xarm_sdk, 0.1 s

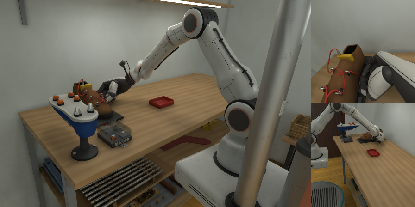R 731 237 24, -17 71 -68, 98 13 -11, 0, tips 24 55 155, 26 76 157, 9 62 97, -14 57 87, -30 57 78. Base. Camera -253 597 445, 75 -55 -37, -58 -82 4
arm.set_servo_cartesian([730.6, 237.3, 23.7, -170.9, -46.2, 91.2])
arm.set_gripper_position(0)
arm.move_thumb(24.5, 55.2, 154.6)
arm.move_index(26.3, 75.6, 156.7)
arm.move_middle(9.2, 61.7, 97.0)
arm.move_ring(-13.7, 57.2, 86.6)
arm.move_little(-29.9, 57.1, 78.2)
base.move(0.0, 0.0, 0.0)

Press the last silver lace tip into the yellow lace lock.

arm.set_servo_cartesian([730.7, 237.4, 23.7, -170.9, -46.2, 91.2])
arm.move_thumb(25.4, 58.9, 152.5)
arm.move_index(26.6, 72.4, 155.2)
arm.move_middle(9.2, 61.7, 93.1)
arm.move_ring(-13.7, 58.2, 82.6)
arm.move_little(-29.9, 58.1, 75.2)
base.move(0.1, 0.0, 0.0)
